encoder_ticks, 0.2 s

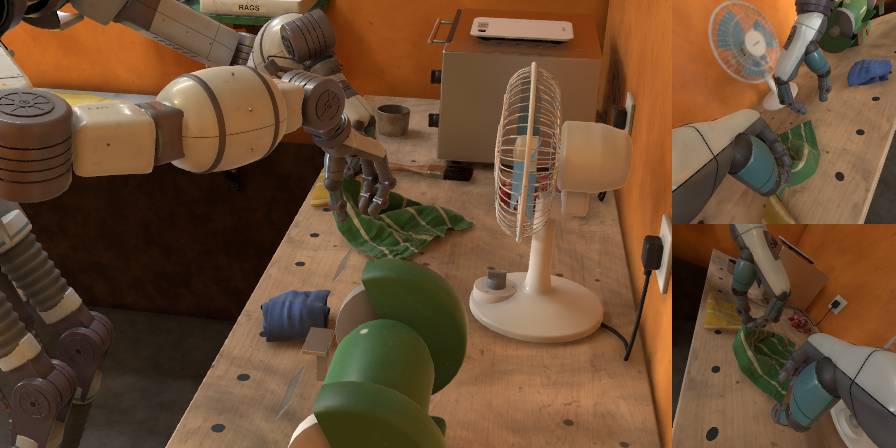R joints 98 52 -83 106 79 -50 2, 718 -125 960, 0 2 -100, 62 79 2, 37, tips 21 29 153, 30 87 154, 6 87 154. L joints 71 36 -51 117 44 -81 31, 675 38 968, 0 -1 -100, -86 50 0, 0, tips 22 -52 150, 30 -69 153, 6 -70 153. Torso joints 479. Base. Camera 956 -1598 1614, -16 89 -42, 98 18 1
3165,2640,1099,3253,2946,1483,2072,37,21,29,153,30,87,154,6,87,154,2859,2462,1466,3380,2553,1128,2404,0,22,-52,150,30,-69,153,6,-70,153,479,0,0,2048

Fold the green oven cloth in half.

3159,2601,1097,3207,2961,1485,2025,38,21,29,153,30,87,154,6,87,154,2859,2462,1467,3381,2553,1128,2405,1,22,-54,149,29,-66,152,6,-70,153,479,0,0,2048
